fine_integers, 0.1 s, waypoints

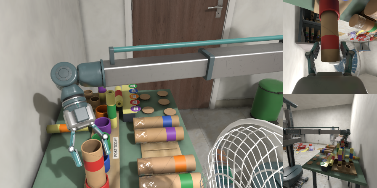R 1009 290 156, -30 64 -71, -91 -42 0, 64. Base. Camera 923 723 599, -8 -85 -51, -100 9 0
100936,29045,15614,-21710,13831,9026,6410,0,0,0

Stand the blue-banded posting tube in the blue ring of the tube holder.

101332,28069,19173,-21738,13818,8988,6408,-60,0,1
